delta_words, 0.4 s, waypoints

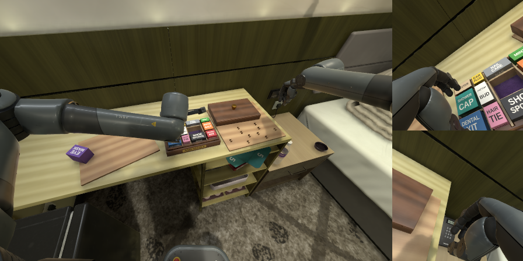R 430 417 592, -1 100 -1, 2 1 100, 13, tips 17 32 124, 25 62 125, 6 62 124, -13 40 66. L -92 441 422, -3 100 -1, 42 0 -91, 78, tips 16 1 124, 28 -94 125, 6 -94 125, -13 -40 66. Base. Camera 557, 0 73 69, 100 0 0

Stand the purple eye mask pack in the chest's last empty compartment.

R right 1 up 1 near 1 tipaway 0 close 1t500500500i500500500m500500500r500500500 L left 144 up 1 near 25 ccw 19t500500500i500500500m500500500r500500500 B500500500
